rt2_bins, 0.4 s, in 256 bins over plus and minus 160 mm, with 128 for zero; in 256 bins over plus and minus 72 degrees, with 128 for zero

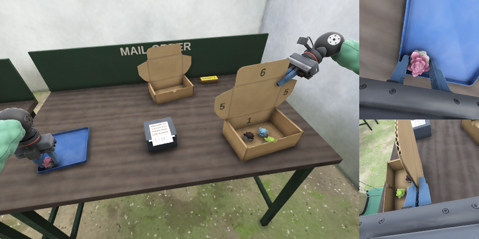R 848 -156 1032, -9 81 -58, 100 9 -3, 2. L 821 758 840, 0 0 -100, 9 -100 0, 41. Base. Camera 313 349 1416, 73 -14 -67, -21 -98 -3

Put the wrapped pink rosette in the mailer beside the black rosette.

0 128 128 128 128 128 128 255 128 128 138 128 128 128 169 128 128 128
